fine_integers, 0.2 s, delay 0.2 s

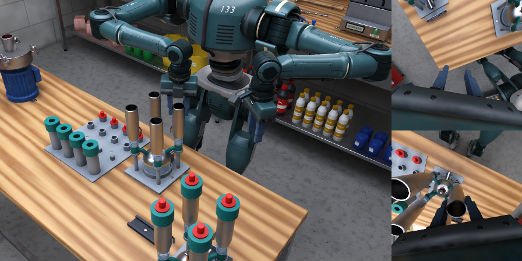R 348 45 255, 0 0 -100, -56 83 0, 41. L 357 323 306, 0 0 -100, -62 -79 0, 38. Base. Camera 1140 658 949, -65 -45 -61, -59 81 4
34811,4529,25487,-9139,30031,-46,4094,35680,32254,30618,-29683,10256,1,3794,0,0,0

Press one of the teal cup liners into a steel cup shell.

34805,4518,25577,-9162,30017,-43,5194,35665,32240,30631,-29682,10255,-1,3794,-3,-1,0
